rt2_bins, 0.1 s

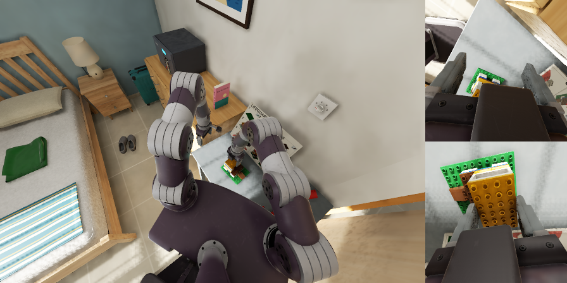R 402 74 110, -1 0 -100, 40 92 -1, 63. L 421 285 204, 1 0 -100, 100 -9 1, 94. Base. Camera 1 31 937, 48 23 -85, 43 -90 0

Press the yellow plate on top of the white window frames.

0 128 129 132 128 128 128 112 128 128 128 128 128 128 0 128 128 128
